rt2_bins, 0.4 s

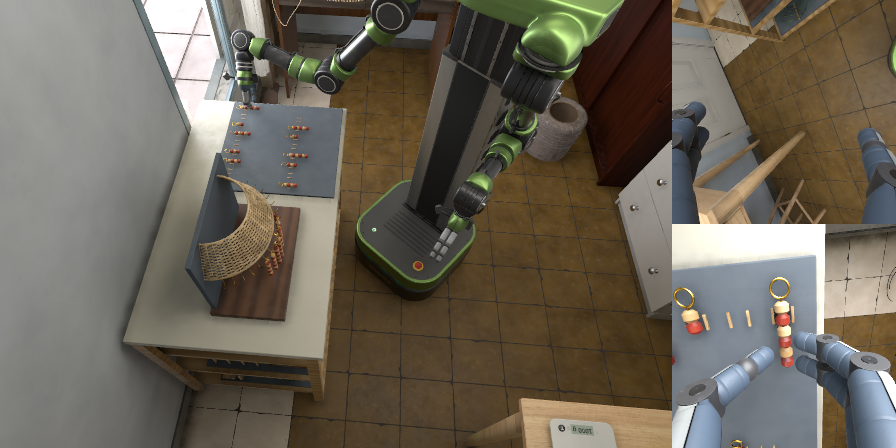R 336 -679 51, 0 0 -100, -77 -64 -1, 17, tips 0 -18 146, 12 17 147, -12 17 147. L 300 252 22, 52 7 -85, -84 -11 -53, 126, tips 0 75 145, 12 -74 147, -12 -74 146. Base. Camera 1034 478 1340, -36 -35 -86, -70 71 0

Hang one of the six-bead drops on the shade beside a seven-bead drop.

0 128 127 113 128 128 130 220 128 128 128 128 128 128 128 128 128 128 128 128 128 128 128 0 128 128 128 128 128 128 128 128 128 128 128 128
